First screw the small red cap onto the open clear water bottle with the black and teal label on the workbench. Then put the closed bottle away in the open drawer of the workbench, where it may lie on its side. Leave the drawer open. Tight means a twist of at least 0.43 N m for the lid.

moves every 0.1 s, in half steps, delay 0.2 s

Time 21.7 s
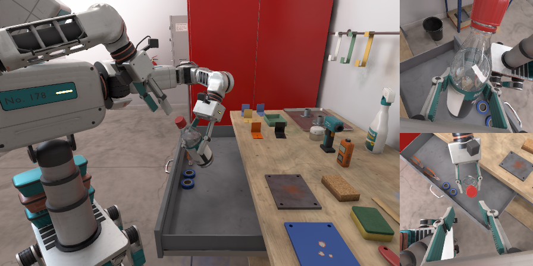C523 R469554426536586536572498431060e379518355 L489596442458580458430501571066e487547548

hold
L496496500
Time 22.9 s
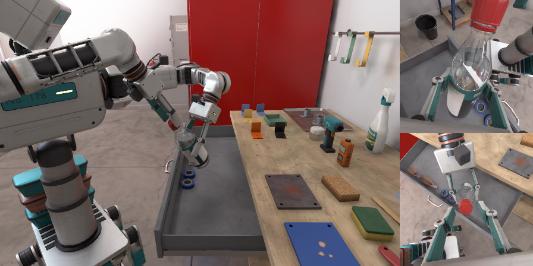C523 R474565429539584537568501427057e382527356 L486597441457581460432500573066e488547547

hold
R500502500500500500460
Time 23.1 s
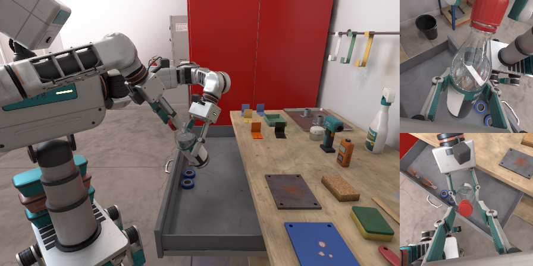C523 R474566430539584537568500427057e382528356 L486597441457581460432500573066e488547547

R500500500500500500460
R500500500500500500460
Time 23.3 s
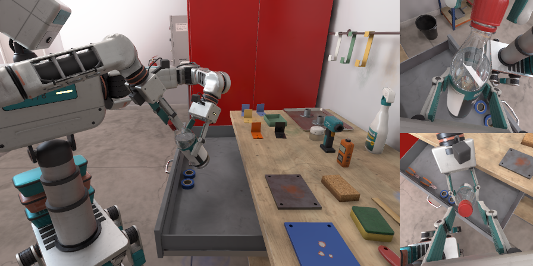C523 R474566430539584537568500427047e382528356 L486597441457581460432500573066e488547547

R500500500500500500463
hold
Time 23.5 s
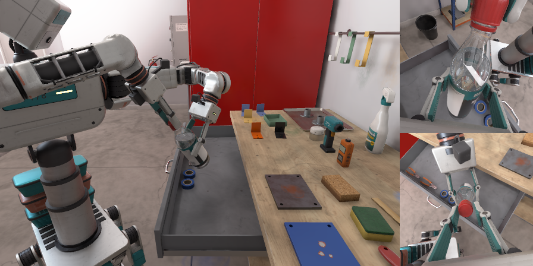C523 R474567430539584537568501427033e382528356 L486597441457581460432499573066e488547547

hold
hold
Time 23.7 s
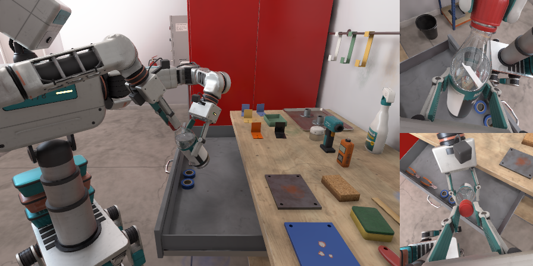C523 R474567430539584538568501427033e382528356 L486597441457581460431499573066e488547547

hold
R500500498509518507500
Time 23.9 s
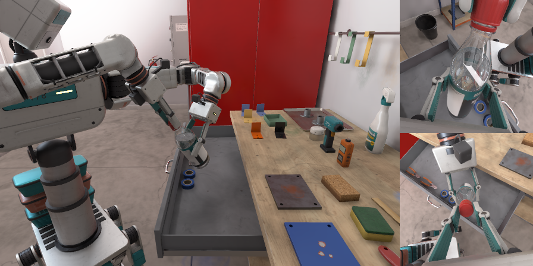C523 R474567430539584538569501427033e382528356 L486597441457581460432499573066e488547547

R500500498515534515500
R502500498520542518500
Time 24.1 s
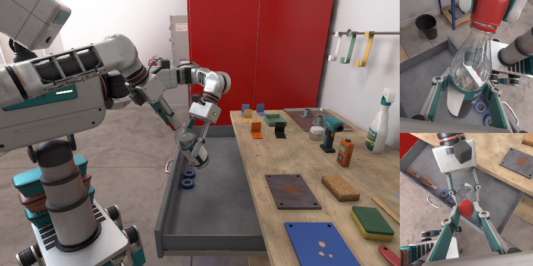C523 R474567430539584538566503425033e382528356 L486597441457581461432499573066e488547547

R502500498520542518500
R502500500517536515500
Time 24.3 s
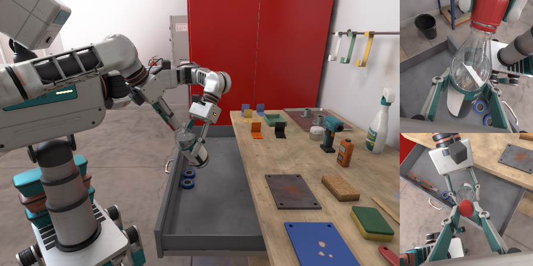C523 R474567430539584538557511418033e382528356 L486597441456581461432498573066e488547547

R500500500513530511500
R500500500509520507500
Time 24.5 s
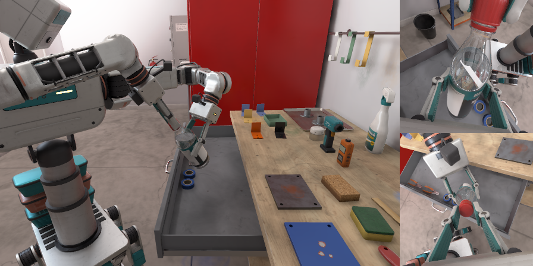C523 R474567430539584538551515415033e382529356 L486597441456581462432498574066e488548546

L500496500498498496500
hold
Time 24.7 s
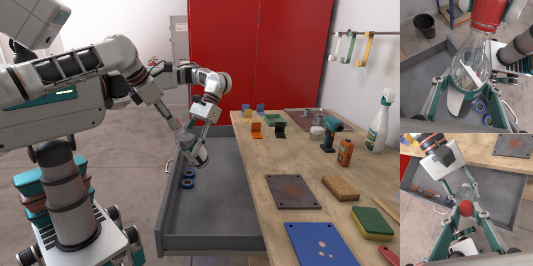C523 R474567430539584537546518413033e382529356 L486597441456581462433498574066e488548546

R502500498504506502500
hold
